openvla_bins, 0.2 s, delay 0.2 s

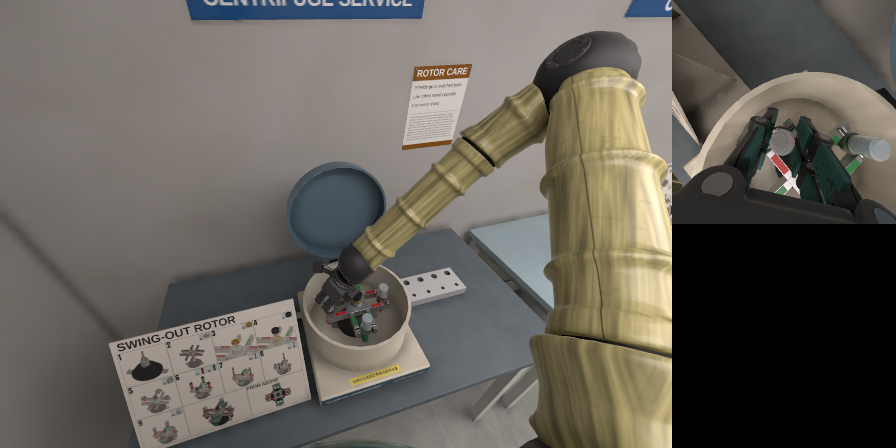R -25 218 790, -31 56 77, 64 -47 61, 27. Base. Camera 855, 0 -79 -62

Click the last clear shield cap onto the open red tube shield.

128 122 124 128 128 128 34 128 128 128
